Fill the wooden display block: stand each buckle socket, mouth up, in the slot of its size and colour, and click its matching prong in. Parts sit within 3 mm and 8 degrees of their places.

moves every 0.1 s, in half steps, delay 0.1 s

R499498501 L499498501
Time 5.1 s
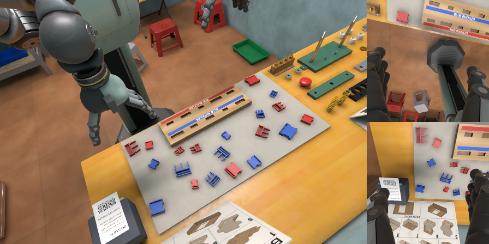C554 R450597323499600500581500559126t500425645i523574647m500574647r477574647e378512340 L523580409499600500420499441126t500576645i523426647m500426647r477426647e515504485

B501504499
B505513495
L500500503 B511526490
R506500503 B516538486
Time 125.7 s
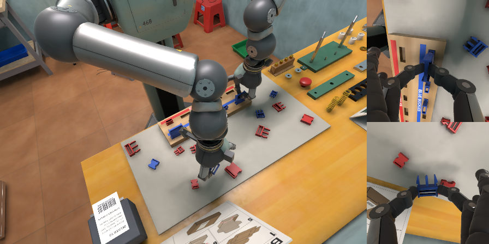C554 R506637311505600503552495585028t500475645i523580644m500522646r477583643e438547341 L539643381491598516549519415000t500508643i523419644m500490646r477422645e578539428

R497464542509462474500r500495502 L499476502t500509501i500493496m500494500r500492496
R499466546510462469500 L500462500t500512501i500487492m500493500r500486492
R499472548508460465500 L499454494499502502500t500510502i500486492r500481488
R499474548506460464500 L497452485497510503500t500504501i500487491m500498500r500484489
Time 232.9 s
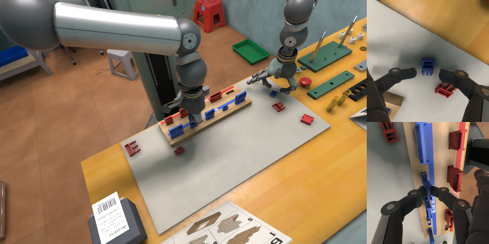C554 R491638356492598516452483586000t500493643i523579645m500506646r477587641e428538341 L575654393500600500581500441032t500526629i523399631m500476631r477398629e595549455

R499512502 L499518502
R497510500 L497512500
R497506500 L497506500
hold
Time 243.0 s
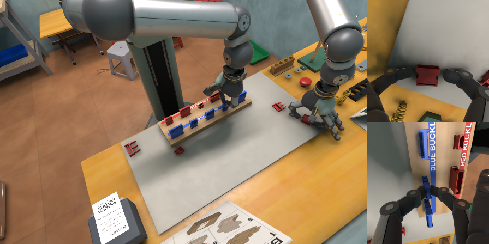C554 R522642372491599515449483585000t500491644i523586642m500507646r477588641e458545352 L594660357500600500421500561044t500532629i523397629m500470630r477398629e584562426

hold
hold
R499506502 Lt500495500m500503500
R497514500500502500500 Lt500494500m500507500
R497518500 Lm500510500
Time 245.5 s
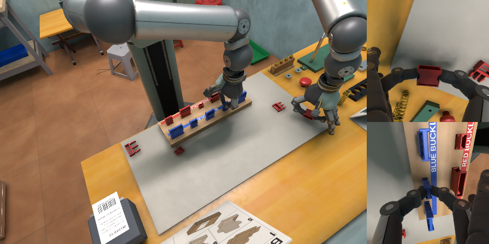C554 R522643372491599515450483585000t500492643i523587641m500507646r477578646e458546352 L594653357500600500421500561028t500525628i523420645m500479630r477416643e584558427

hold
hold
hold
R496502502 L494482501
R496504502t500509496m500483492 L487464500
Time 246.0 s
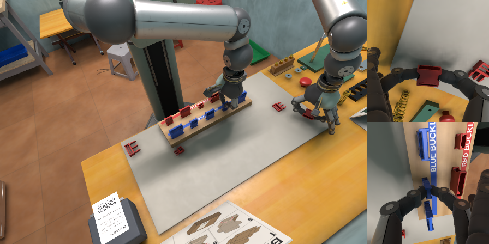C554 R522643372491599515450483585000t500492643i523587641m500507646r477577646e459546352 L593652357501600500421500561028t500525628i523420644m500479630r477416643e584558427

R496504502t500503499m500494498 L474456500500502500500e493474497
R497502500t500499500i500501500m500500499 L462456500499504502500e491470495
Rm500500499 L450456498498506506500e493466502
Rt500499500m500500499 L440458498495508509500e496470505
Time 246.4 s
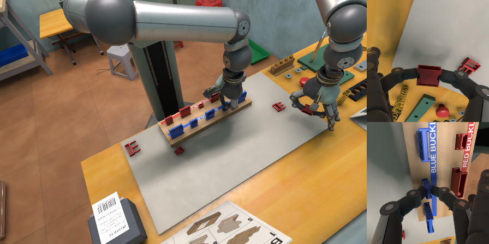C554 R522644372491599515450483585000t500491644i523587641m500508647r477577646e459547351 L589644357500600500422500562028t500525628i523420644m500479630r477416643e584553428

R497494503t500499500m500500499 L433462497491510514500e504482514
R497488503t500497500i500499501m500502500 L429466496489512520500e510494519
R499474502t500492500i500505497m500508500r500508496 L421470495487512523500e517506524
R498462499t500489501i500510493m500510500r500514492 L419472496484512526500e518510525
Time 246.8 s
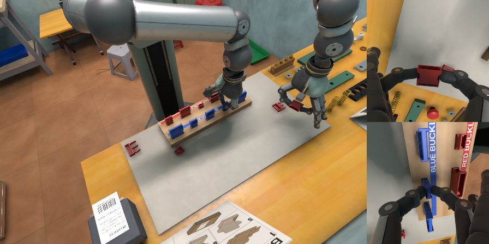C554 R522643373491599515450483585003t500489644i523588641m500510647r477577646e458546352 L575636355490599494427497568028t500525628i523420644m500479630r477416643e585548432

R495456493501498498500t500492501i500511492m500507500r500518489 L414476495483514527500e523524529
R491454485501490496500t500497501m500501500r500516489 L415478493480514528500
R486446473504464483500t500497500i500507494m500502500r500512491 L414482492477512528500
R479440462507438467500t500498500i500504496r500508494 L415484493477512528500
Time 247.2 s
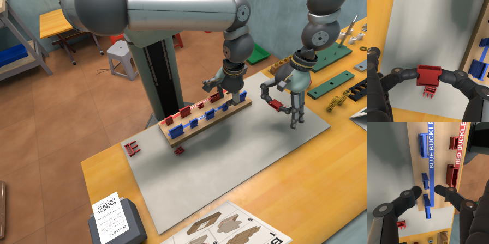C554 R522635371493599515447483583019t500481645i523597634m500518647r477594636e456540352 L557631354470594483435493576028t500525628i523420644m500479630r477416643e590552439

R469436449505422453500i500504496m500502500r500505496 L414486492477512528500
R463438441501416444500i500504496e364472461 L415490490477512528500
R461442437494414441500i500502498 L422494491477510528500
R462448436486416437500 L428496493477508525500e507540516
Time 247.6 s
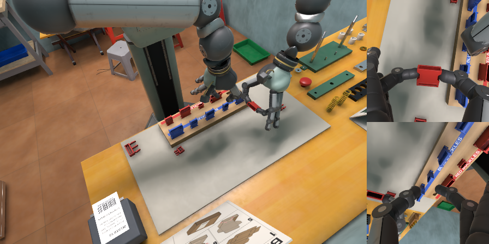C554 R517622361515597520410505543022t500479645i523598633m500519647r477602629e432533344 L539628351451582472443494582028t500525628i523420644m500479630r477416643e594560444

R469468434481420438500 L437500492478506524500e506536512
R478490441476426444500i500505495 L441504490482506522500
R498516465475438454500 L452510489485504519500
R512532492478456467500 L462514492489502514500
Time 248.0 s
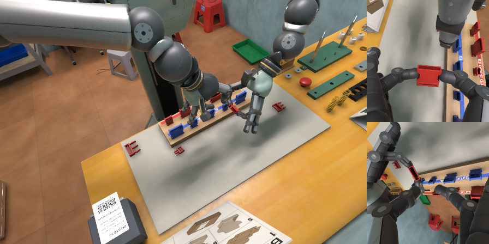C554 R511614347542587526414547483023t500479645i523597634m500519647r477603629e406535340 L524628349436568463448498586028t500525628i523420644m500479630r477416643e595568447

R513522503487476481500 L480506496492500509500
R503506505
hold
hold
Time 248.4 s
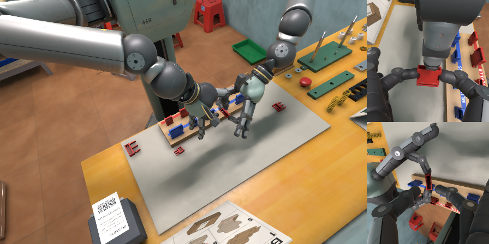C554 R513619346550582528428557461023t500479645i523598633m500519647r477603629e403539338 L520629347432561460449499586028t500525628i523420644m500479630r477416643e595573447

hold
hold
R502500501 L500500500
hold
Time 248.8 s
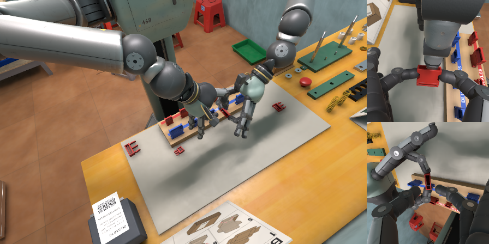C554 R513619346550582528428557461023t500479645i523598633m500519647r477603629e403539338 L519629347432561460449499586028t500525628i523420644m500479630r477416643e595573447

L499500502
R499498502
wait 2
R509514505500500497500
R516528508
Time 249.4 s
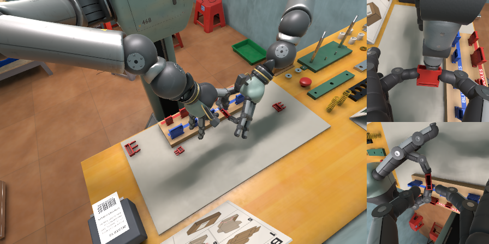C554 R513619346550582528428557461023t500479645i523598633m500519647r477603629e403539338 L520630347432561460449499586028t500525628i523420644m500479630r477416643e595573447

R516528508
R512518507
R505510507
R503506505t500501500m500498500
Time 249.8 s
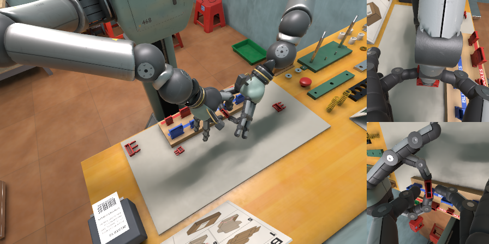C554 R517625347551582528428558461023t500479645i523598633m500519647r477603629e407543337 L520630347432561460449499586028t500525628i523420644m500479630r477416643e595573447

Rt500505500m500495500 L499498502
R500502503
Rm500495500
Rt500505500m500495500
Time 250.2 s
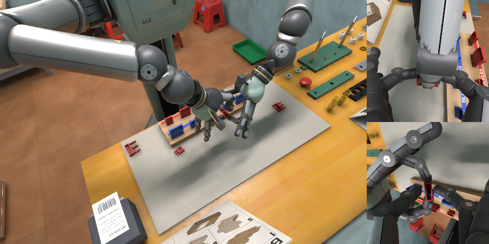C554 R518626348551582528428558461017t500482645i523598633m500516647r477603629e408543337 L520630347432561460449499586028t500525628i523420644m500479630r477416643e595573447

R499498502t500504500m500495500
Rt500504500m500498500
Rt500504500m500500499
Rt500501500m500497499 Lt500494498i500501500m500511495r500496498
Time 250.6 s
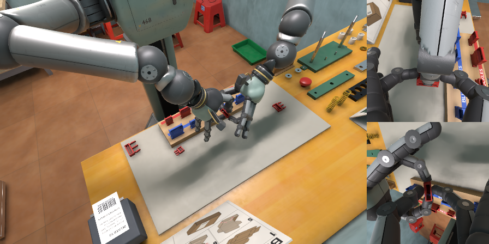C554 R518626348551582528428558461009t500486645i523598633m500513647r477603629e408543337 L520630347432561460449499586028t500525628i523420644m500479630r477416643e595573447

R499496502t500511495i500503497m500479490r500498501 L499498502t500498499i500501500m500504498r500499499
Rt500522488i500500499m500463478r500496504 L500496503t500501500i500499500m500500501r500501500
R497498500t500530481i500497502m500455466r500494505 L505492507i500499500m500499500r500501501
R495500503t500529482i500496503m500457468r500494505 L512486510t500501500r500503502
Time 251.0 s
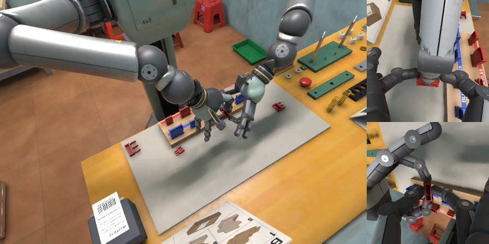C554 R518626348551582528428558461005t500488644i523597634m500511646r477600631e408543337 L520629347432561460449499586030t500526628i523420644m500479630r477416643e595573447

R492498516502502501500i500496503m500457468r500494505 L527480517t500501500m500500499
R491496536506510505500r500494505 L542476524t500503500i500496498m500497499r500497498
R502492558512532517500i500499500r500493505 L560478534502502494500t500506500i500489493m500492500r500490493
R513490575517554530500 L575486541504502488500t500501500i500485490m500498500r500489493
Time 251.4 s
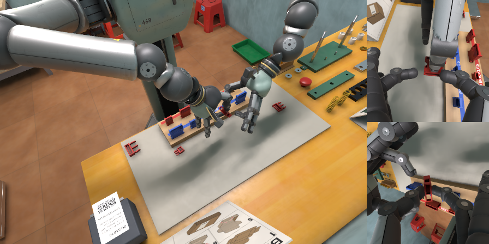C554 R517626351551582528426558464004t500489644i523589640m500511646r477594636e407543337 L526626350432561460449499586032t500527628i523419644m500477630r477417644e597571452

R522492587518568535500e581468514 L586500544512502476500t500503500i500486490m500496500r500486490e505460522
R527496594517576539500r500497502 L593514545518504465500t500503500i500488491m500497500r500490492e502448504
R529500598514584540500 L597524543522504454500t500502500i500492494e491446482
R528508595509588536500 L592536542526504449500i500495496r500496497e487454466
